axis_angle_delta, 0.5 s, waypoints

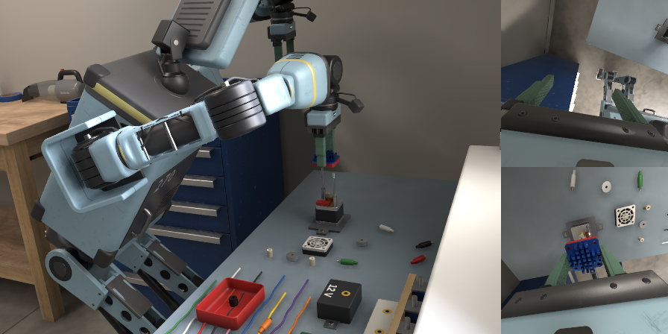R 504 48 176, -1 0 -100, -10 -99 0, 55. L 309 417 342, 0 0 -100, 0 -100 0, 110. Base. Camera 783 -1174 599, -34 88 -33, 94 33 -9

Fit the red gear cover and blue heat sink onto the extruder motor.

right position: 0.4 0.6 -1.4; rotation: 0.44 -0.90 -0.03 0.4; gripper: 4.9
left position: 0.0 0.0 0.0; rotation: -0.91 -0.41 -0.08 0.1
base: 0.0 0.0 0.0
